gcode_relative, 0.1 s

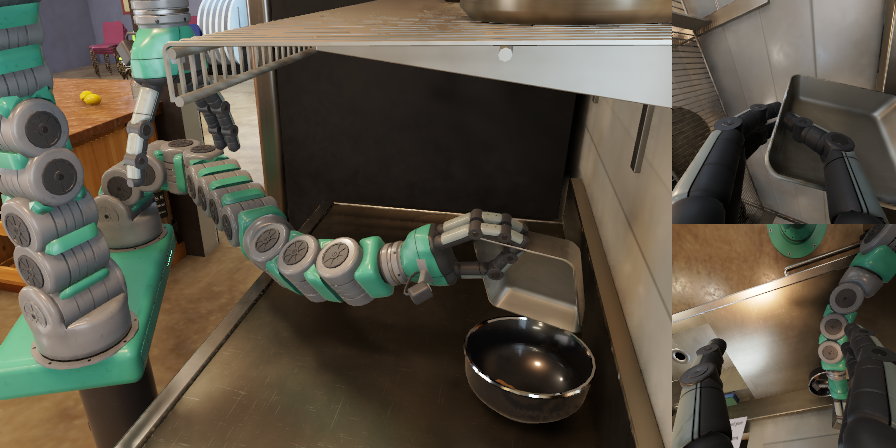R 315 -450 1262, 0 0 -100, 64 76 0, 126, tips 0 -75 146, 12 74 147, -12 74 147. L 708 -544 1144, 80 -49 35, 42 4 -91, 0, tips 0 6 144, 12 -8 147, -12 -7 145. Camera 404 -1084 1448, 13 90 -42, 99 -16 -4

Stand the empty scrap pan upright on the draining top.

T2 M100 (index) 0.0 1.2 -0.9
